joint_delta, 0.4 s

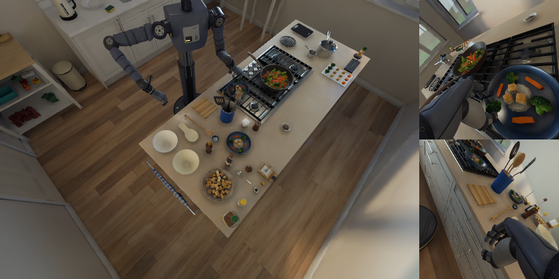R joints 32 91 -68 112 113 -28 -58, 370 -365 1029, 0 0 -100, 57 82 0, 16, tips 15 31 124, 21 62 125, 4 63 125, -13 63 122, -27 65 109. L joints -5 13 -8 129 -26 -111 67, 379 311 1031, 0 0 -100, -37 -93 0, 21, tips 15 -27 124, 24 -62 125, 6 -64 126, -10 -41 60, -21 -40 55. Torso joints 905. Base. Camera 1322 -398 2210, -38 19 -91, 39 92 3

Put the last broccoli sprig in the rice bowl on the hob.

R500500500500499500501501t500501500i500500500m500500500r500500500l500500500 L495499502494500510506485t501493498i499503499m500503499r500500500l500500500 B500500500
